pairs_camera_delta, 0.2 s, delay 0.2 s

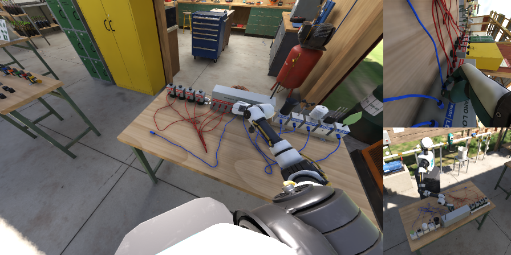R 295 -100 843, 27 -4 96, -92 -29 25, 1, tips 15 35 125, 16 59 126, 7 45 63, -10 43 56, -22 41 51. Base. Head -22 48. Camera 635, 0 -66 -75

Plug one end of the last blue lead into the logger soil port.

position x=+1 y=-2 z=+1 rotation rx=+0.1 ry=+0.1 rz=+0.0 grip=-1 thumb thumb_x=+3 thumb_y=+24 thumb_z=-10 index index_x=+4 index_y=-24 index_z=-10 middle middle_x=+0 middle_y=+0 middle_z=+0 ring ring_x=+0 ring_y=+0 ring_z=+0 little little_x=+0 little_y=+0 little_z=+0 | base forward=+0 left=+0 turn_left=+0.0
